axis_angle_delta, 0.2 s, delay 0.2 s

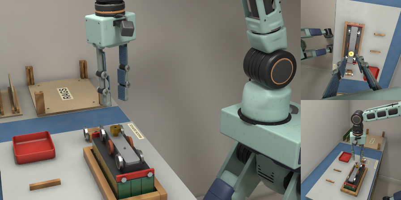R 479 -76 224, -1 0 -100, 99 14 -1, 38. Base. Camera 938 696 568, -55 -75 -37, -81 59 0

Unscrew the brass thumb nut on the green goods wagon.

position: 0.3 0.1 -0.6; rotation: 0.00 0.00 -1.00 3.0
base: 0.0 0.0 0.0
